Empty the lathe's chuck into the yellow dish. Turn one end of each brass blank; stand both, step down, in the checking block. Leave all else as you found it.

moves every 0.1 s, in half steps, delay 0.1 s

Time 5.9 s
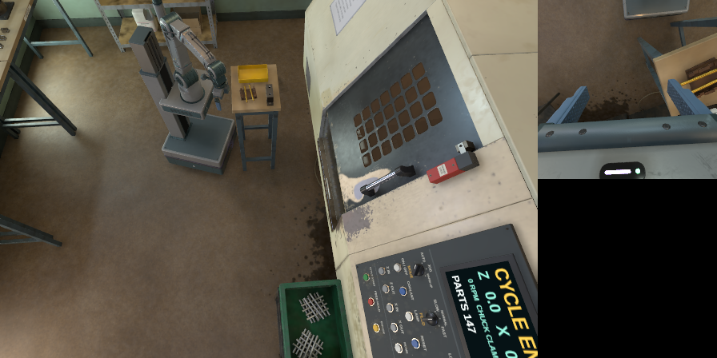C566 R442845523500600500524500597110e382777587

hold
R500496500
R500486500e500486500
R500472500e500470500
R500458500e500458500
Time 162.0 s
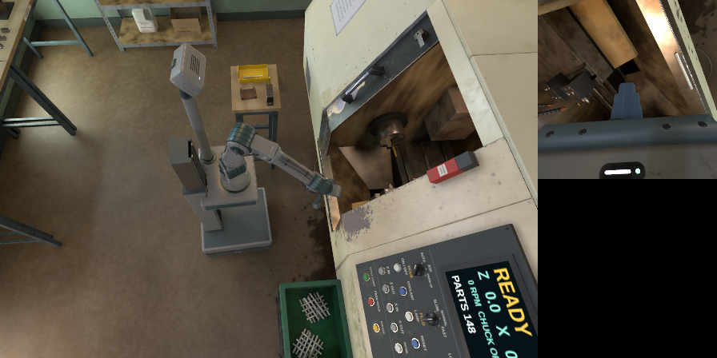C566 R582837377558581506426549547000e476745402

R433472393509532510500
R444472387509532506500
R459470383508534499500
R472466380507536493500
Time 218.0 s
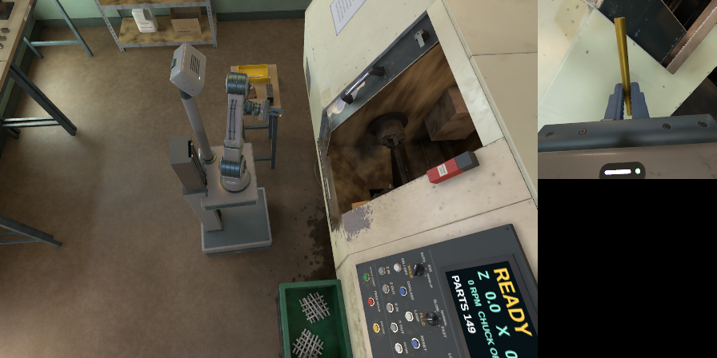C566 R522851512600507497493569428009e468766482

R465504577457460491500
R462504579457460491500
R460504578455460490500
R460506580455460490500
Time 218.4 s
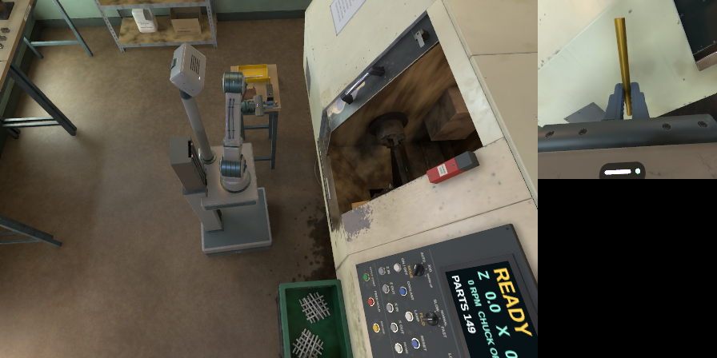C566 R514852529597503524520543412009e464768485

R459506584457462491500
R461510587461464493500
R476524595468470495500
R493536600478478496500
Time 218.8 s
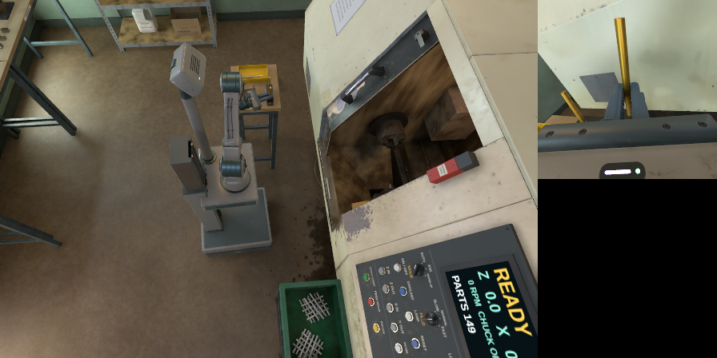C566 R506855547589507546545516412009e462770487

R508538585488488498500
R513528557
R512514526
R507506509
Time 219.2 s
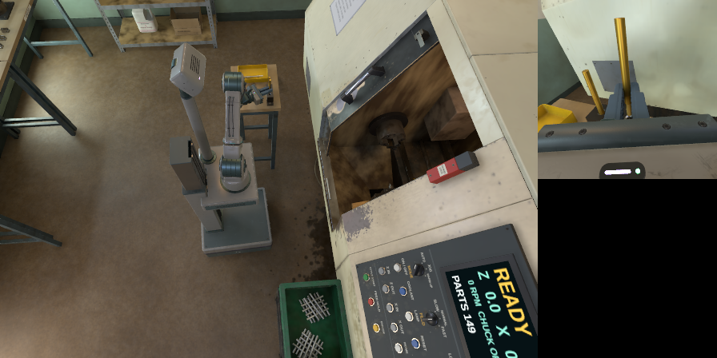C566 R508861560586509550549510414009e464777493

hold
hold
R500508498
R498518498
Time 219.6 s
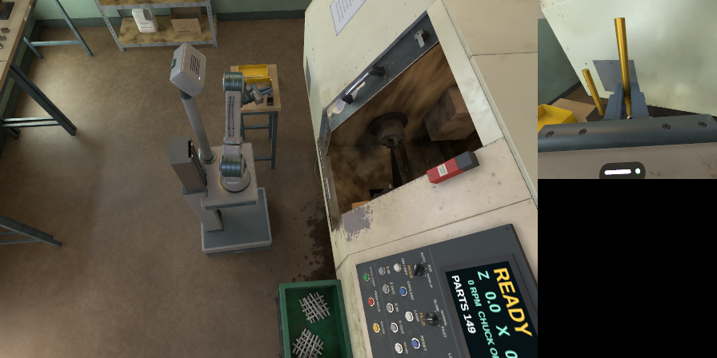C566 R508861560586509550549511414009e464777493

R498522498
R500518500
R500510500
hold
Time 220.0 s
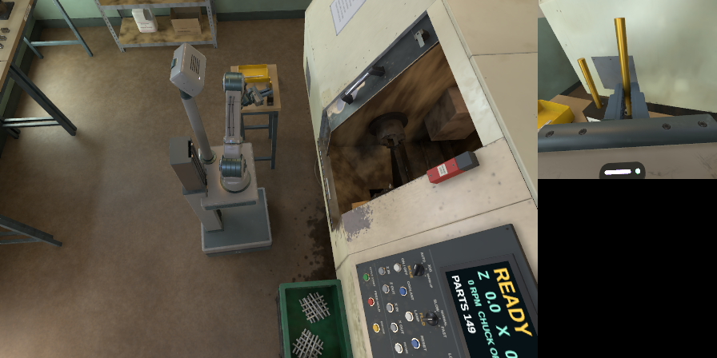C566 R508866560586509550549511414009e464780496

hold
R500500498
hold
R503504492
R506508489
R506512489
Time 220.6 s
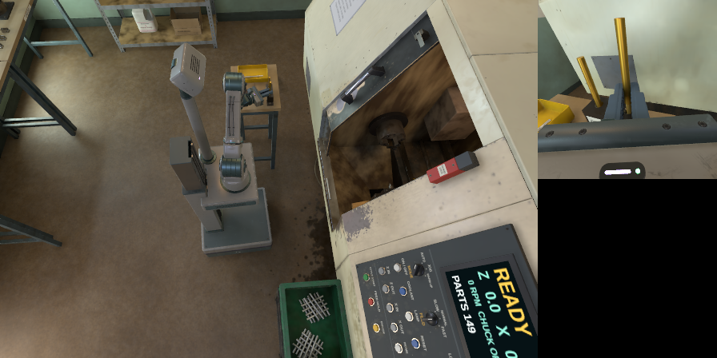C566 R508866560586508550550511414009e464780496

R504512490
R506514491
R506512491
R506510491496504499500
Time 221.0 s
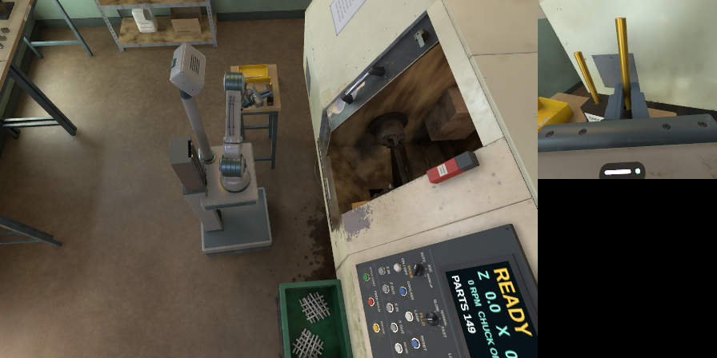C566 R508868560585508551550512414009e464782497

R504508490494504497500
R503510494490502496500
R500510498487502494500
R498506502487502494500
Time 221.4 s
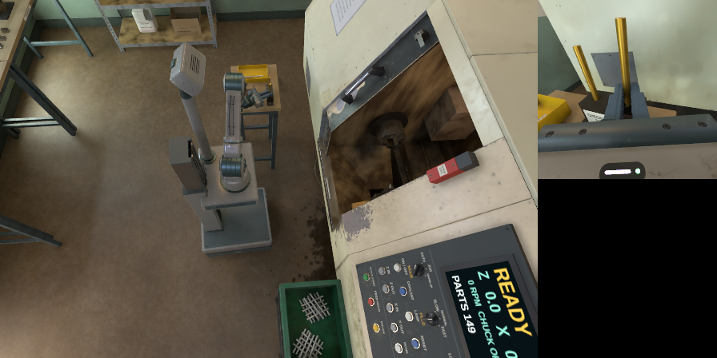C566 R508870560586508551550509414009e464783498

R497504504489502494500
R498502502492500497500
R498502500496500497500
hold
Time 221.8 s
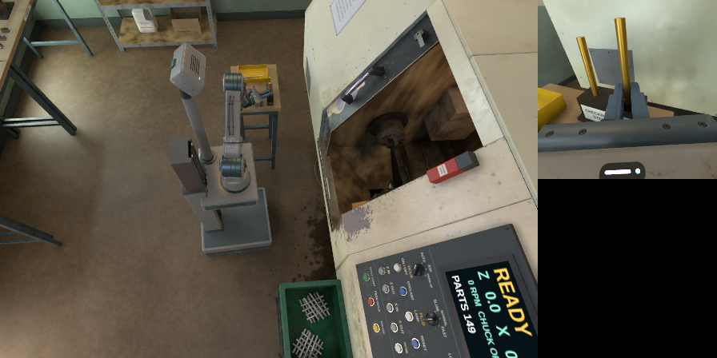C566 R508871561586509549550500413009e463784499

hold
R500500498500500500524
R502498498
hold
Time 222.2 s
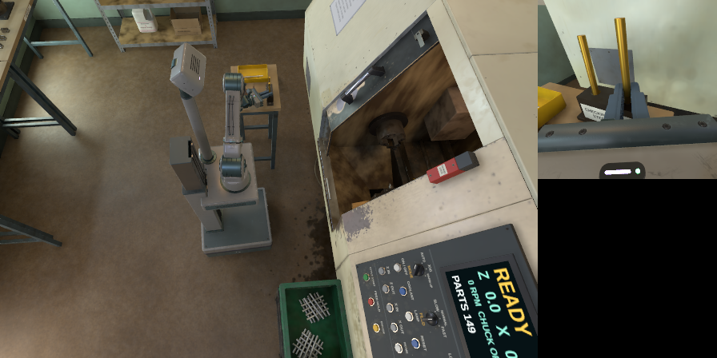C566 R508871561587509549549500413033e463784499

R498498498
R480494488
R461484479
R448462473
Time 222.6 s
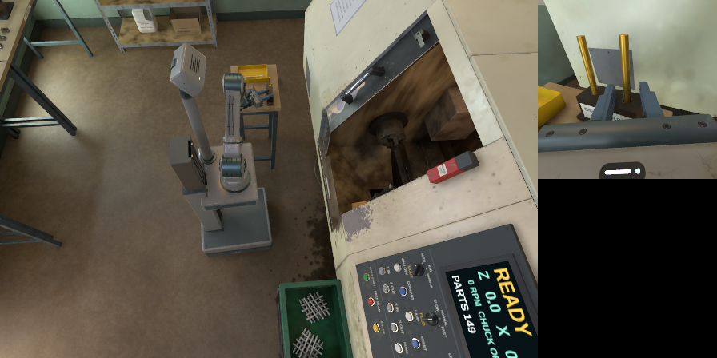C566 R505870559587508549550500413033e461783498

R448444469502502500500
R467428466511508504500
R492426466521514506513
R525434470533522508500
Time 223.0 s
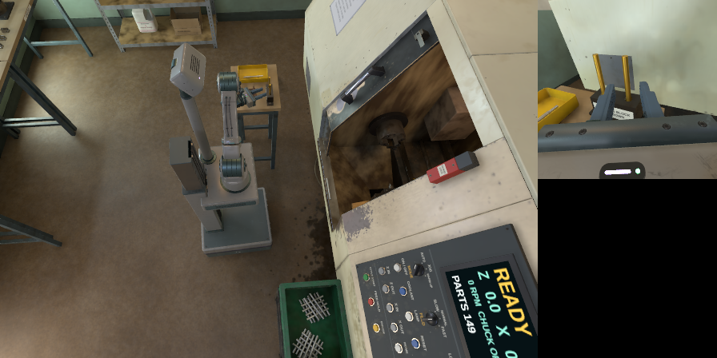C566 R497858553588508547547505412033e457772489

R549446474543526509500
R563454474547530510500
R565458475547530510500
R565458475547530510500
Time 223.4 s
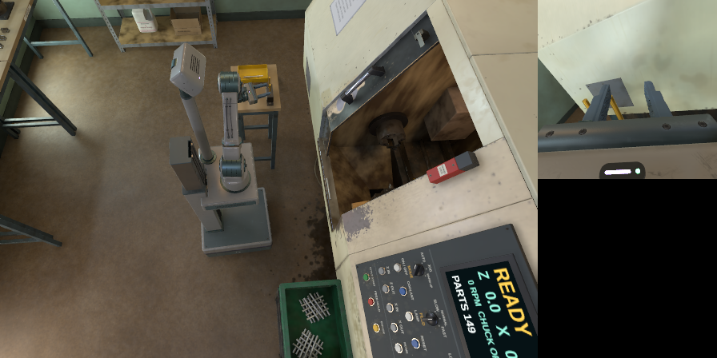C566 R507846547595502531528535411046e462769486

R565458475547530510500
R566456473545530512500
R566454473545530512500
R567452473545530512500
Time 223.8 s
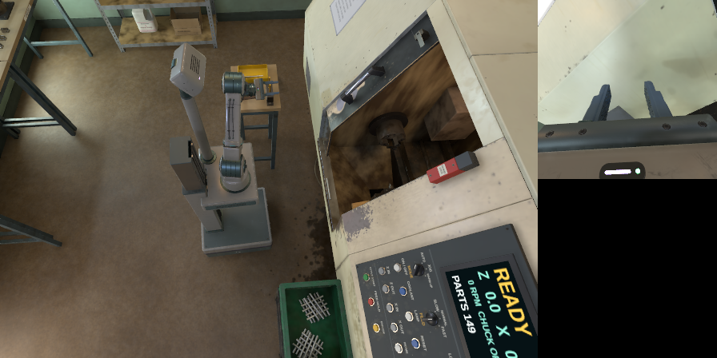C566 R519839543599503513508561421046e466766483

R568452471544532514500
R568448469544532514500
R568446469544532514500
R570444469544532516500
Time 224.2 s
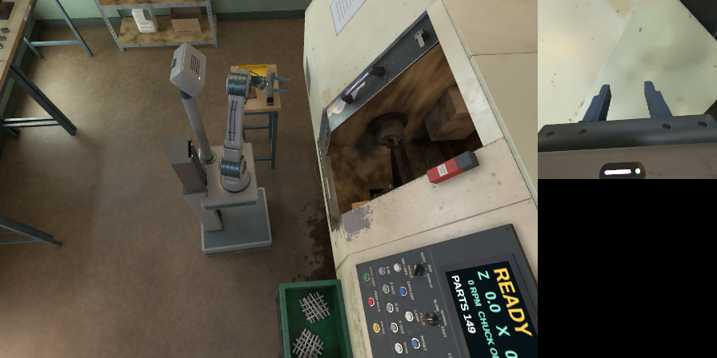C566 R535827536599513490483584449046e473761475

R570444469542532515500
R568442467542532515500
R568440469542532517500
R568438467541532519500
